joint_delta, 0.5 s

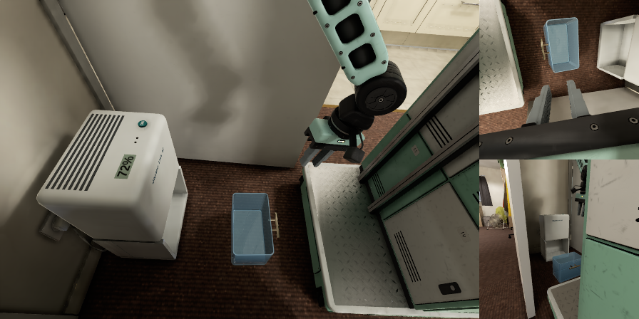R joints 0 92 19 131 20 -58 64, 450 -12 529, 22 2 -97, 96 17 22, 26. Torso joints 636. Camera 647 321 968, -3 -59 -80, -100 -3 6

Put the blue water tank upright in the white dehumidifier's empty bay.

R492548532469529461538497
